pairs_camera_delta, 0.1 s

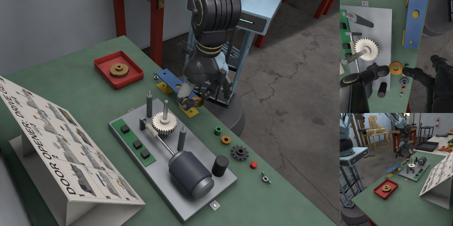R 83 -35 762, -6 66 74, 78 -43 45, 30, tips 0 -29 158, 30 96 176, 0 24 160, -30 95 177. Camera 676, 7 -66 -75

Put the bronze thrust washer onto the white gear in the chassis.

position x=-30 y=-18 z=-39 rotation rx=+0.2 ry=+0.0 rz=+0.1 grip=-15 thumb thumb_x=+0 thumb_y=+7 thumb_z=-3 index index_x=+0 index_y=-2 index_z=+0 middle middle_x=+0 middle_y=-10 middle_z=-4 ring ring_x=+0 ring_y=+0 ring_z=+0
